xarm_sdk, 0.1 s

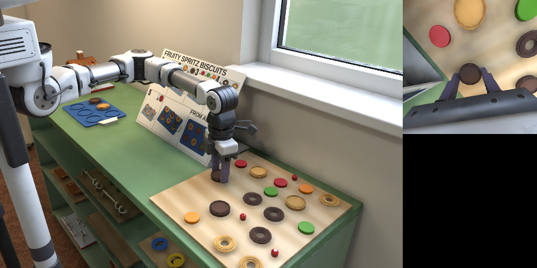R 560 -332 27, 1 0 -100, -48 -88 -1, 50. Camera -80 -787 560, 69 56 -46, 64 -77 0
arm.set_servo_cartesian([559.7, -331.7, 26.6, -179.5, -0.7, -28.4])
arm.set_gripper_position(387)

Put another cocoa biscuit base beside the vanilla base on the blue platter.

arm.set_servo_cartesian([559.4, -331.3, 36.1, -179.8, -0.6, -28.4])
arm.set_gripper_position(367)
